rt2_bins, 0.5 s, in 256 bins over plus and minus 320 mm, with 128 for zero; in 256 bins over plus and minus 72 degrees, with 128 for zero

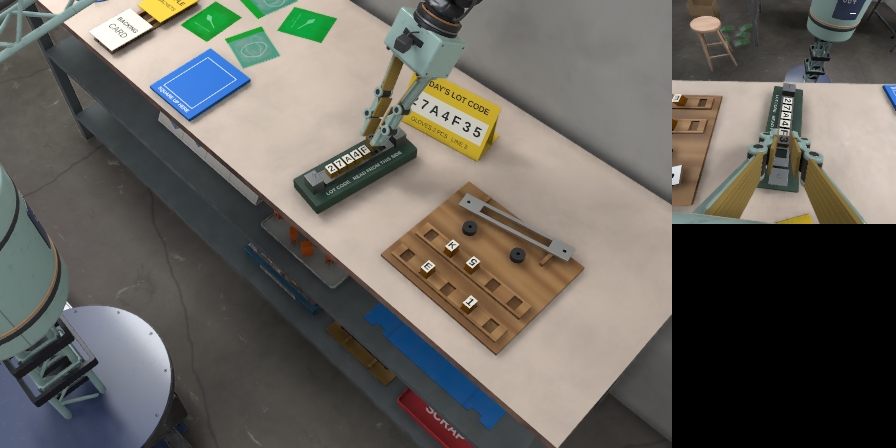R 755 -311 919, -53 7 -85, 13 99 0, 21. Base. Camera 67 -990 1986, 37 44 -82, 74 -67 -3

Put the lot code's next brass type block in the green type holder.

0 128 128 120 128 127 129 232 128 128 128
